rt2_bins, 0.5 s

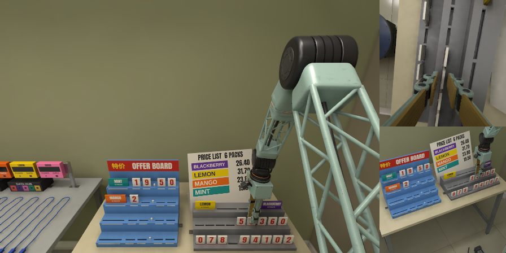R 750 -114 117, 0 1 -100, 100 0 0, 24. Base. Camera 73 210 857, 94 0 -34, 0 -100 0

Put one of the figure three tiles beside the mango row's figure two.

0 128 128 122 128 128 128 220 128 128 128
